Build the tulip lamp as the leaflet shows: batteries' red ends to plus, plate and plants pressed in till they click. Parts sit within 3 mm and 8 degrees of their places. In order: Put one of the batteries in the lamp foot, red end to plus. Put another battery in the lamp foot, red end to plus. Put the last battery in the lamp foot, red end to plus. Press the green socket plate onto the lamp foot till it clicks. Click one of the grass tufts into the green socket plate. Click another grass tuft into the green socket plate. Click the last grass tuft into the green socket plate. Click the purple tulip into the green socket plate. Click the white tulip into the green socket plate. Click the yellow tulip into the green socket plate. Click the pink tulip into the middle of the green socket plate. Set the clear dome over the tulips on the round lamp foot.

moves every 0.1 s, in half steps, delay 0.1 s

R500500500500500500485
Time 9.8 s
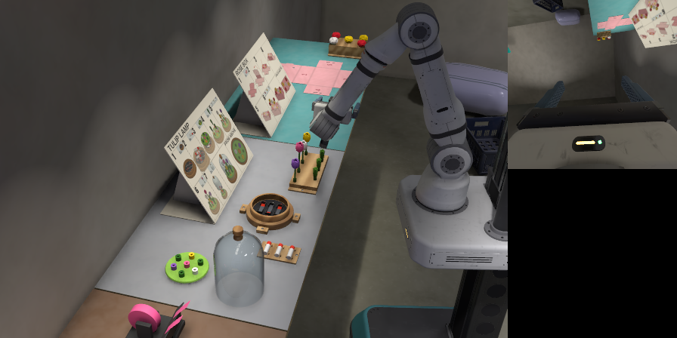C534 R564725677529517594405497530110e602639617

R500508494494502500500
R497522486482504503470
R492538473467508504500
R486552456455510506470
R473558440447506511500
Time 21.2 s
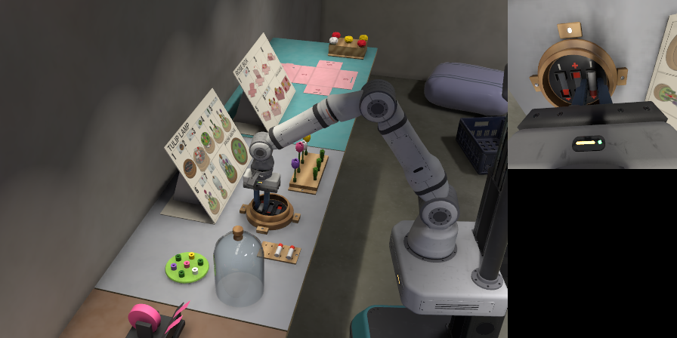C534 R503799635500600500404500527019e584694622

R500496500
R500480500
R501458497
R508438486
R514432474500500500503
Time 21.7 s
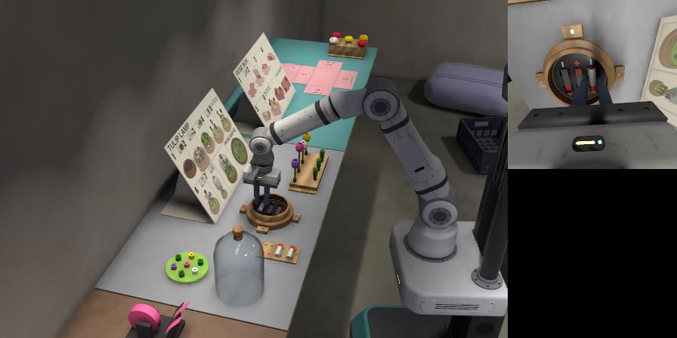C534 R503793635500600500404500527019e586693622

R523444449
R532462426
R539482411
R541496410
R539506411497502499500
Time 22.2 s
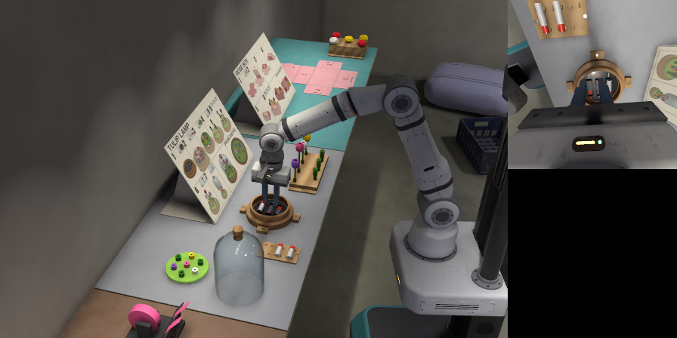C534 R510782617500600501404500527022e596687615

R539512411
R539520411498500501503
R538526413
R533536422
R527540434
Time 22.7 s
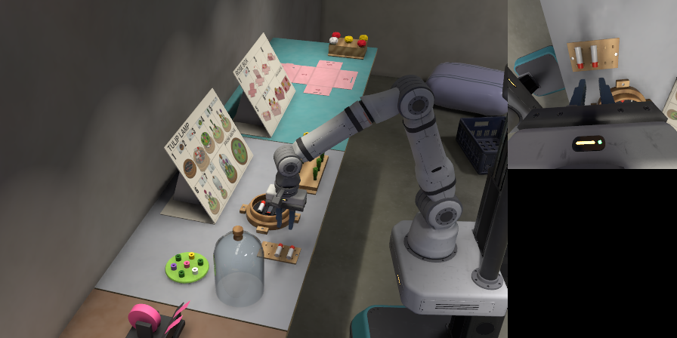C534 R521787593500600500404499527025e603685608

R520538456
R511532477
R504518492
hold
hold
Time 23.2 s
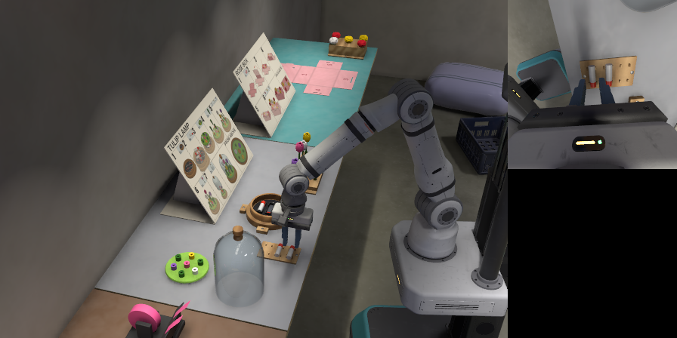C534 R524795585500600500404500527025e602686604

hold
R498518501
R499534498
R499538498
R500530500
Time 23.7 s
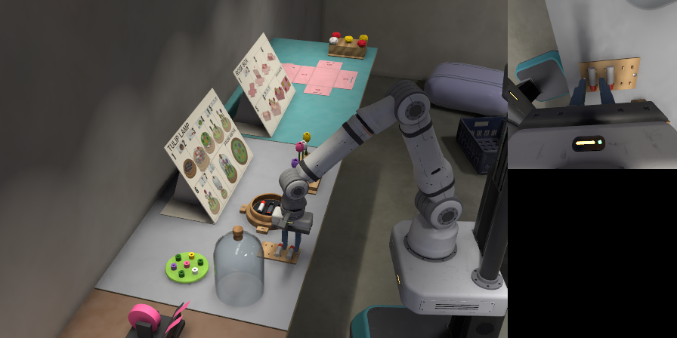C534 R524800585500600500404500527025e600686604

R501518502
hold
hold
R500500500500500500475
hold
hold
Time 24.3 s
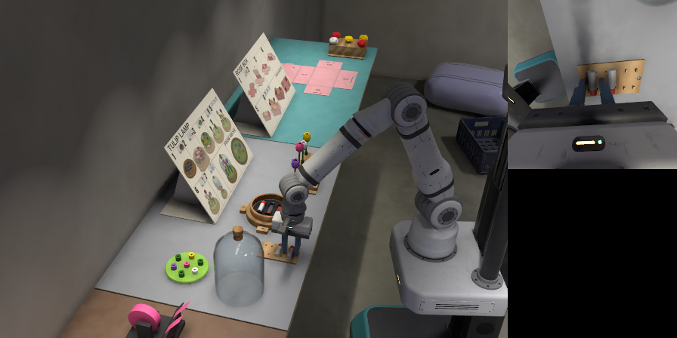C534 R524803585500600500404500527025e597687603

hold
hold
hold
R500496500
R500478500
R500458506
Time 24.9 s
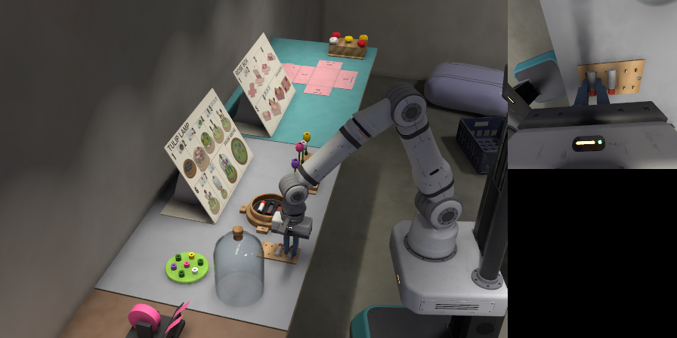C534 R524803585500600500404500527013e597687603

R497442527
R492436548
R487446569
R484460583
R483472592502500499500
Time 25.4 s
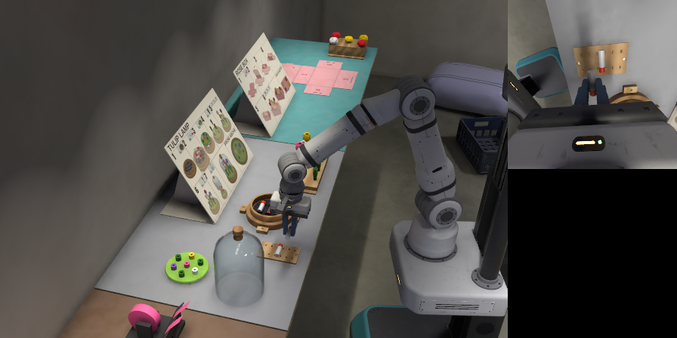C534 R523789594500600499404500527013e604684608

R485482595
R483494596
R484506594
R485516587
R488526575
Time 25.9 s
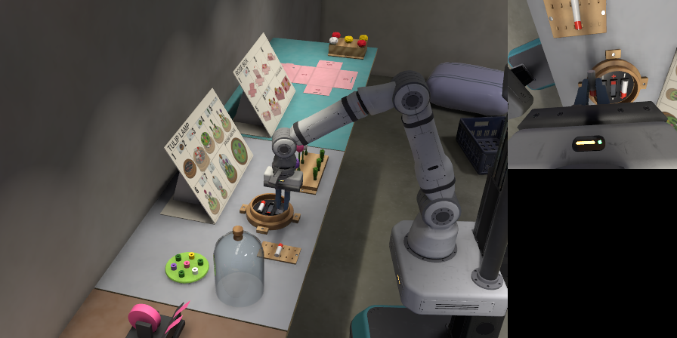C534 R518786620500600499404500527013e602685615

R491530550
R494528524
R498516507
hold
hold
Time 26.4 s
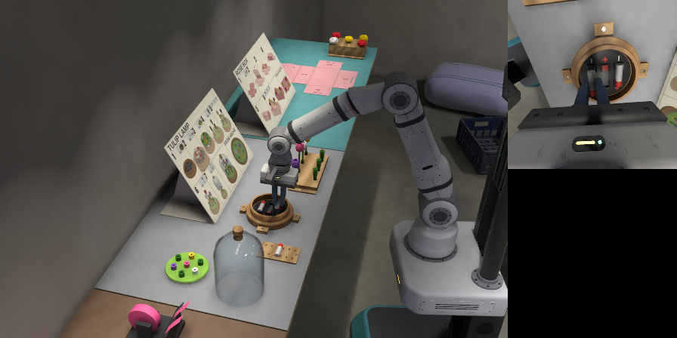C534 R516792631500600500404500527013e597687619

R500500500
R500502500
R500514500
R500524500
R500528500
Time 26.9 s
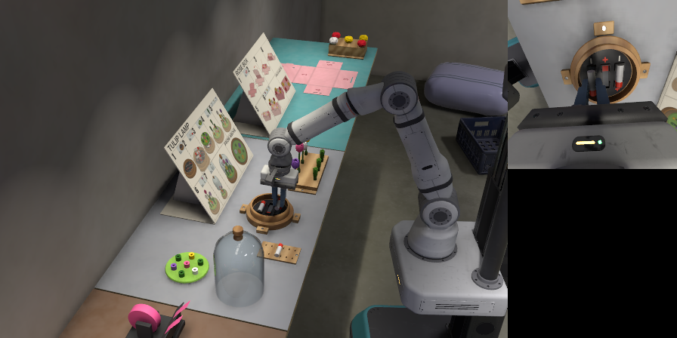C534 R516794631500600500404500527013e597687619

R500524500
R500520500
R500518500
R501522502
R501526502
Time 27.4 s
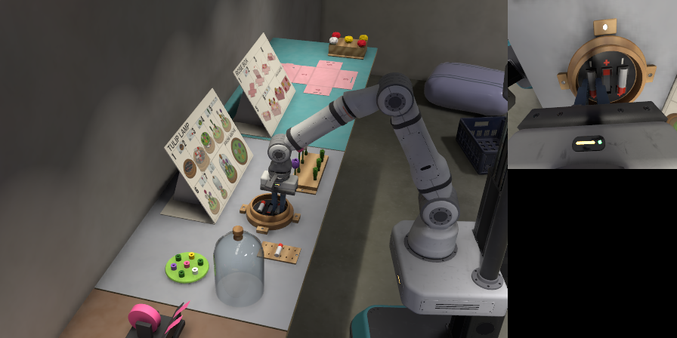C534 R516799632500600500404500527013e594688620

hold
hold
R502512499
R503504501499500498510
R503502501499500498506
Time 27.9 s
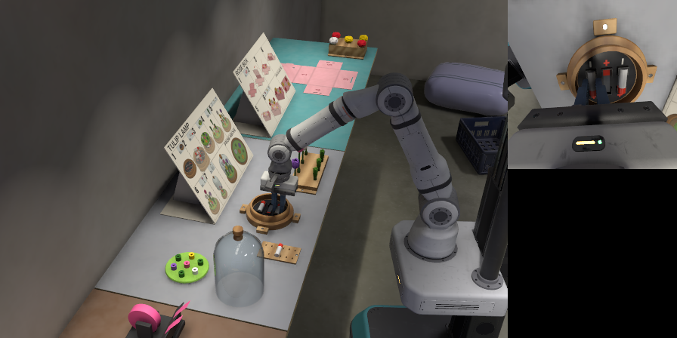C534 R516799632499600500404500527013e594689620

hold
R500498500
hold
hold
R500496500
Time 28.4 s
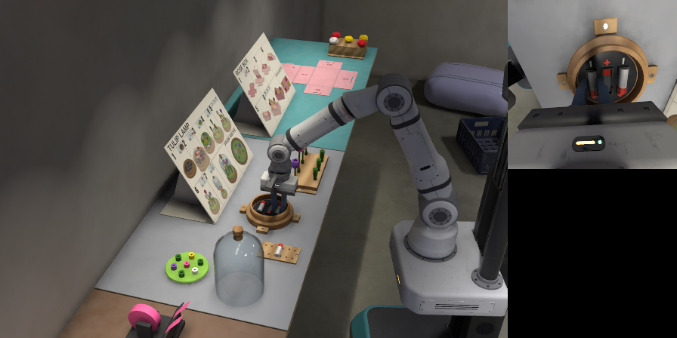C534 R516800632500600500404500527019e594689620

R500478500
R501458497
R501438487
R500428470500500500503
R500442442
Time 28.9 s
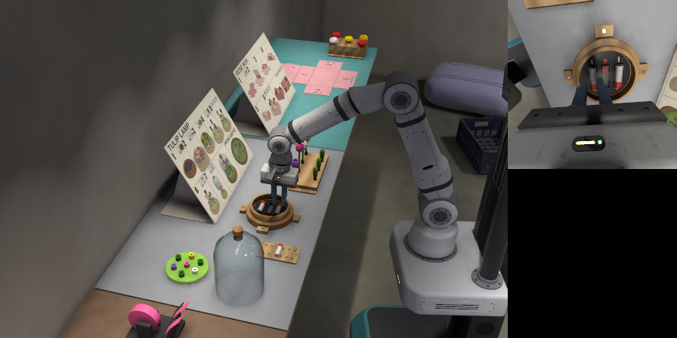C534 R516789630500600500404500527019e598687619

R499464417500500500505
R498486403
R501502399
R500516402
R498526404
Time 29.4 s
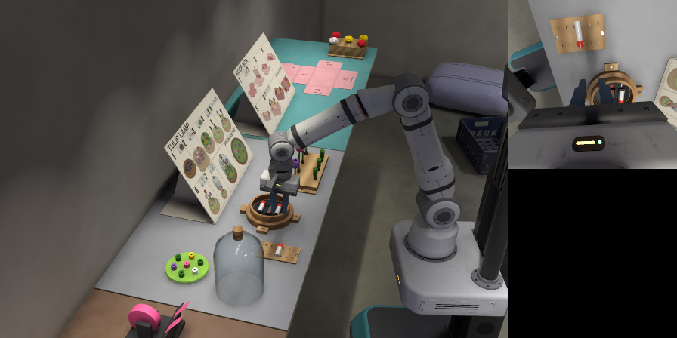C534 R516783606500600500404500527024e602685612

R500538415
R501544427
R500542453
R498532477
R500518494
